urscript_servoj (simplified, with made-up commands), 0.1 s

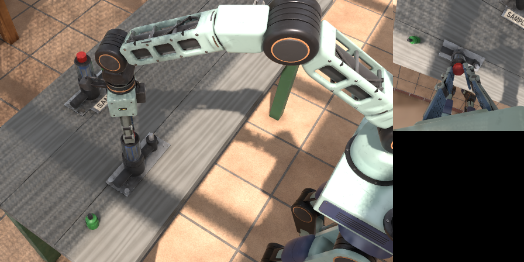R joints -31 46 -11 72 9 62 160, 580 254 992, 0 0 -100, 64 -77 0, 26. Torso joints 407. Base. Camera 124 688 1882, 29 -49 -82, -83 -55 4
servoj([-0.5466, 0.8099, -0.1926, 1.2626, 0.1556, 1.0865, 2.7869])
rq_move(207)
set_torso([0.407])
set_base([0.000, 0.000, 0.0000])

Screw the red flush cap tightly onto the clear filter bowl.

servoj([-0.5474, 0.8093, -0.1920, 1.2620, 0.1528, 1.0860, 2.7828])
rq_move(215)
set_base([0.000, 0.000, 0.0001])
